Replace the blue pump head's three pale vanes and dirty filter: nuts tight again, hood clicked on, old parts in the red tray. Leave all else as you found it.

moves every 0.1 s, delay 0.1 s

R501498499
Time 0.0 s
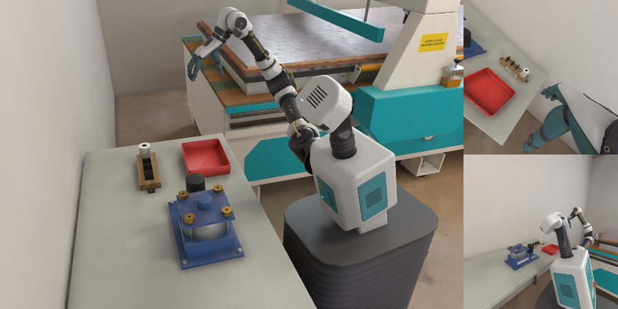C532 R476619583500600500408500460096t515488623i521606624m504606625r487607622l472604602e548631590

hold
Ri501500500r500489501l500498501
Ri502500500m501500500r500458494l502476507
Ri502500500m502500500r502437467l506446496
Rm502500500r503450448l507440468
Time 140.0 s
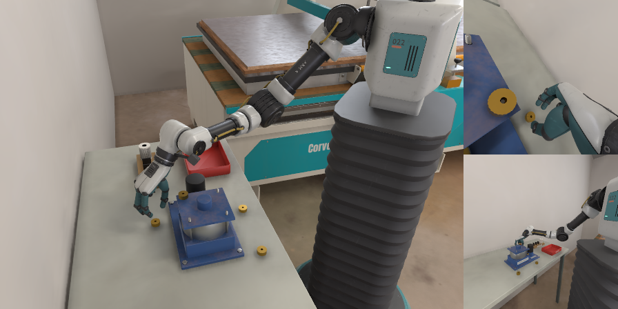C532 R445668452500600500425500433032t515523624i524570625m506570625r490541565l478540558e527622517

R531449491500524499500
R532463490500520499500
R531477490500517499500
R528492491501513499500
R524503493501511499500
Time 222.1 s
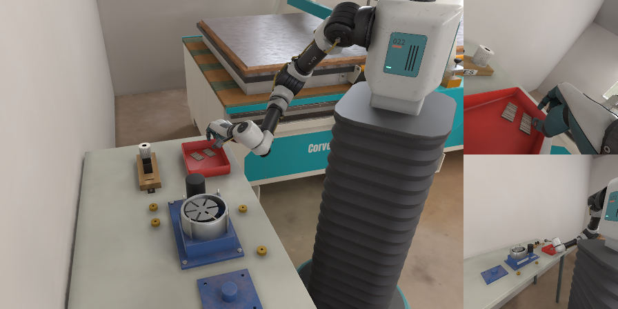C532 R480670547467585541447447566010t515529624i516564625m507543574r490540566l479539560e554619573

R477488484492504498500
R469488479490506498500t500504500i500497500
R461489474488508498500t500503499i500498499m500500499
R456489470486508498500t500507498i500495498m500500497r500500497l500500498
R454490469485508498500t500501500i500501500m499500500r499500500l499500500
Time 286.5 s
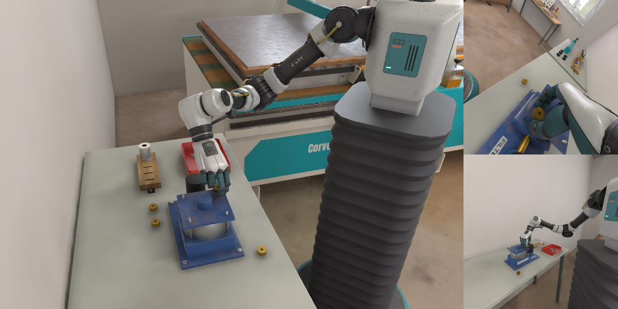C532 R490651452499600500554500416024t515527625i523566626m506567626r490540566l479539560e523617535

R502498499500469500500t500501499i500498499
Rt500514496i499493498m500494497r500501499l500501499
R501498500501498500500t501527490i498488496m499489495r500500497l501500497
Rt502535485i498484494m499486493l501500497
Rr500500497l501500497
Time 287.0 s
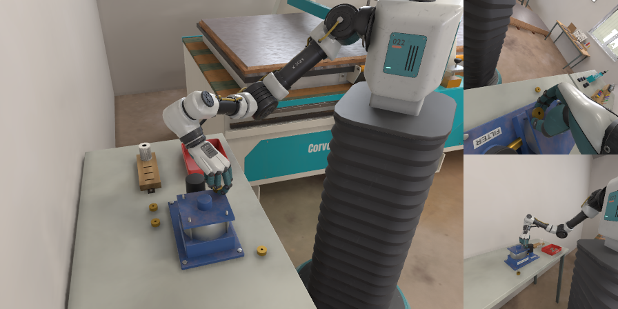C532 R490651452500600499581499442018t517530624i523562625m506562625r490540564l479539558e522617519

R502498499501506500500t501533486i498484494m500486494r500500497l501500497
R501498500501526501500i497484494r500500497
R501498500501546501500r500500497l500500498
R502498500500552500500r500500497l500500498
R501498500499550500500t502525491i497489496m500489495l500501498
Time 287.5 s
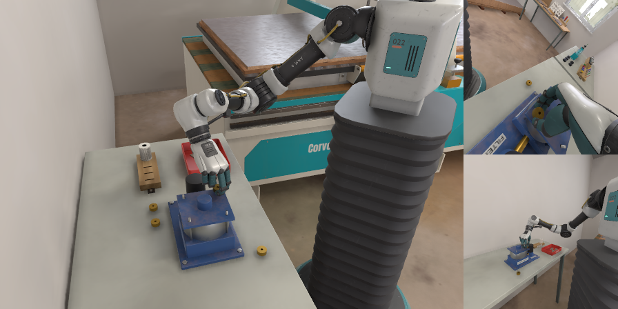C532 R490651452500600501547501412017t515530624i524561625m506563625r491540559l479539554e523617531

R501498499499548500500t504526490i497489496m500488495r499501498
R501499499500548501500t505528489i497487496m499486494l500501499
R501499499500549500500t505532487i497485495m499485493l500501499
R501498499500551500500t505532486i498484494m499484493r500501499l500501499
R500499499501551500500t505532487m500485493
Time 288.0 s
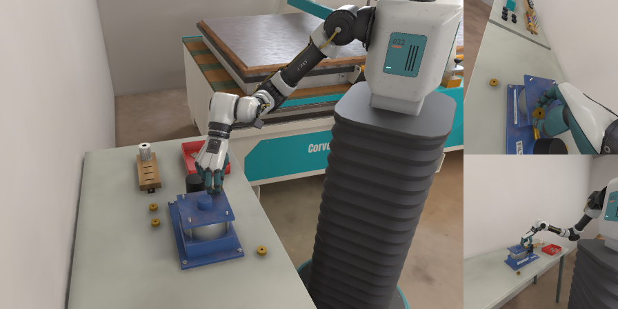C532 R490651452500600499451500413017t514530624i524562625m506563625r490541557l479541552e538627540

R500499499501551500500t505531487i497485494r500502499l500501499
R501498499501552500500
R501498499501553500500t505530488i497487495m499486494
R501499499501556500500
R501499499502556500500
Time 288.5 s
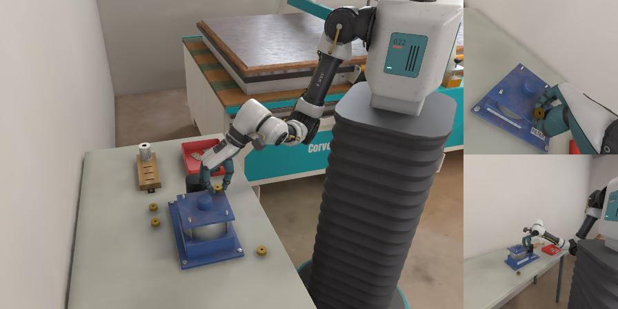C532 R490652452500600499402500482017t515530624i524561625m506563625r490543556l478542551e557639517

R501498499502550500500t503521493i498490497m500490496
R501498499501529500500t501506498i499497499m500497499
R501498499501505499500t500499500i500502500m500501500
R501498500501477499500t501497500i500504500m500503500
R501499500500456499500t501495500i500506500m500505500
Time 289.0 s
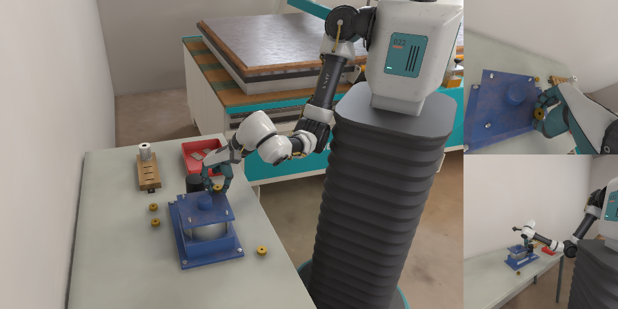C532 R490651452500600500405500532021t514527624i524563625m506564625r490543556l478542551e562636498

R502499501500446500500i499506500m500506500r500498503l500499501
R502499500500444500500m500503500r500498506l501498505
R502499500500446500500t500501500r500499504l500498504
R502499500500448500500t500501500r500500503l500500504
R502499499500448499500r500500502l500499504
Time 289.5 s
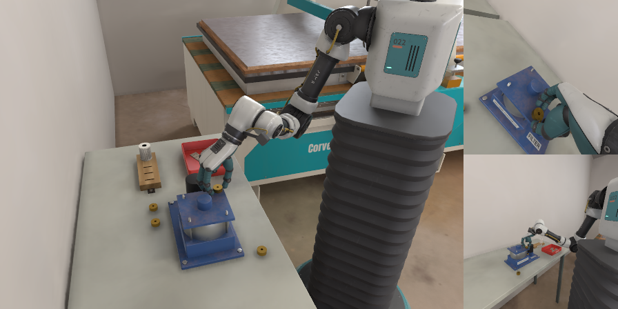C532 R489651452499600500420499440030t515524624i523569625m506569625r490541561l478540555e552637525

R502499499500448499500l501499504
R502499500500450499500r500500502
R501499500500451499500r500500502
R501498499500451499500r500500502l500500501
R500498499500451499500r500500502
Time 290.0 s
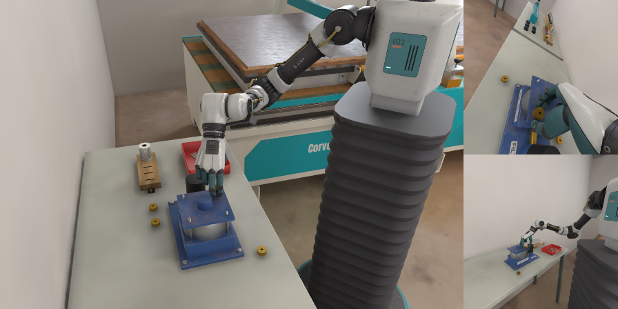C532 R490652452499600501501501400030t515524624i523569625m506569625r490541564l479539559e529619544

R500498499500451499500t500505500i500496500m500496500
R501498499500448499500
R502498499500451499500t500505500i500496500m500496500
R502498499499469499500t500499500i500496500m500496500
R502498500500494500500i500496500m500496500
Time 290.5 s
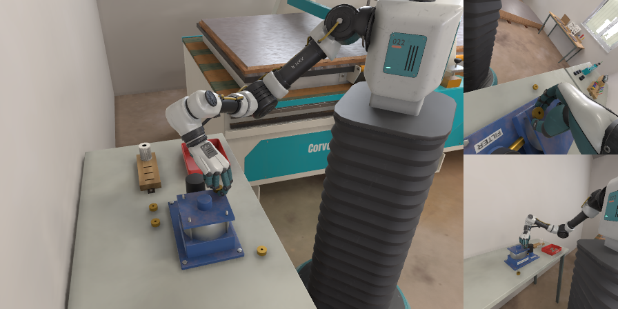C532 R490652452500600500578500438023t516527625i523565625m506565625r490541566l478539560e522617523

R501498502501524500500t499502499i501500500m500501500
R501498502501545500500t501517496i499495498m500496498r500500499l500500499
R502498502500551500500t503528490i498489496m500490495r500500497l501500497
R502498500499550500500t505533486i497484494m499486493
R503498499499550500500t506531487m499485493r500500497l501501497
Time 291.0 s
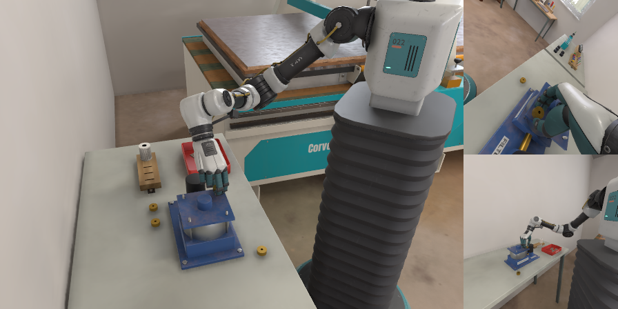C532 R489652452500600501531501405017t513531623i524564625m506563625r490541564l479539558e523616536

R503498498500550500500i497482494r500500497l501501497
R503498498500550500500
R502498498499550501500t507531487i498483494r500500497l500500498
R502498498500551501500
R501498498500551501500r500501497l500500498
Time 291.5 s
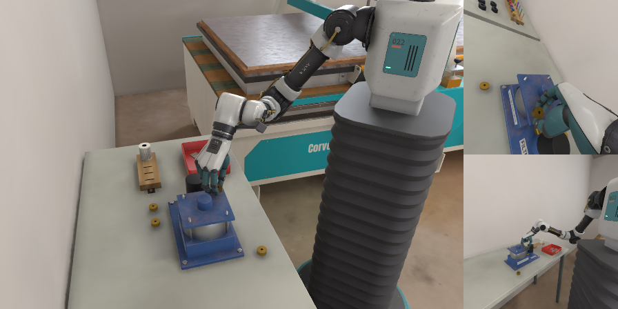C532 R490652452500600500443500418017t514531624i523563625m505562624r490540559l479540554e538627540

R501498498500552500500
R501498498500554500500
R501498498501557500500m500487494r499501499l500501499
R501498497501557501500
R501498497501551501500t504523492i498488496m500491496r500501499
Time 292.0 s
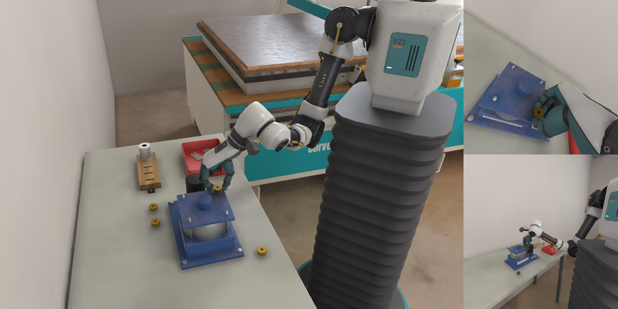C532 R490652452501600499400501503017t514531624i524563625m505561624r490542557l479540552e560638510

R500498498501530501500t502507498i499497499m500497499r501500500l500499500
R500498498501504500500t501499500i500501500m500501500
R500498499500477500500t501497500i500504500m500503500r500499501
R500498499499457500500t501496500i500505500m500504500
R501498500500447500500
